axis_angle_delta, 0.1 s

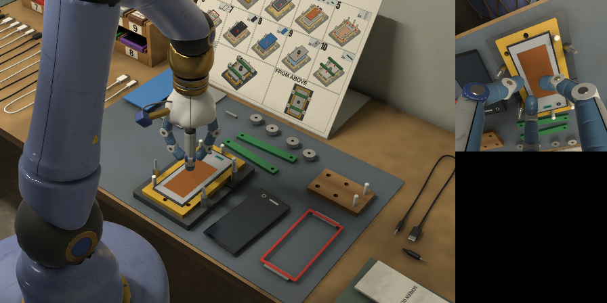R 388 65 94, -4 -1 -100, 75 66 -3, 22, tips 0 -19 147, 16 10 146, -16 10 146. Base. Camera -268 -530 865, 60 47 -65, 63 -78 2

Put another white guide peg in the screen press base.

position: 3.2 -4.1 0.1; rotation: -0.02 -0.31 0.95 1.6; gripper: 2.2; thumb: 0.0 0.0 0.0; index: 0.0 0.0 0.0; middle: 0.0 0.0 0.0
base: 0.0 0.0 0.0
